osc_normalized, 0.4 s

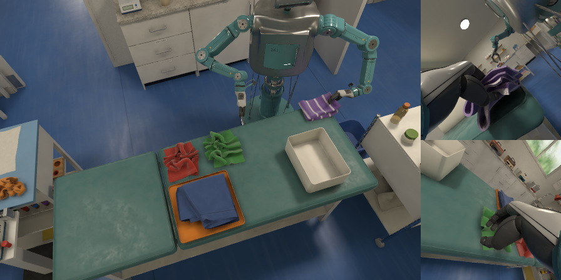R 464 -210 846, 10 1 -99, 99 6 10, 27, tips 15 26 124, 21 68 125, 4 68 125. L 258 358 747, 28 -63 -72, -29 66 -69, 7, tips 16 -36 124, 17 -58 125, 4 -58 125. Base. Camera 1573 -170 2253, -53 -13 -84, -13 99 -7

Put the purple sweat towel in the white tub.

[0.000, 0.000, 0.000, 0.000, 0.000, 0.000, 0.43, 0.000, 0.000, 0.000, 0.000, 0.000, 0.000, 0.000, 0.000, 0.000, 0.087, -0.139, 0.391, 0.332, 0.141, 0.005, 1.00, 0.000, 0.000, 0.000, 0.000, 0.000, 0.000, 0.000, 0.000, 0.000, 0.000, 0.000, 0.000]
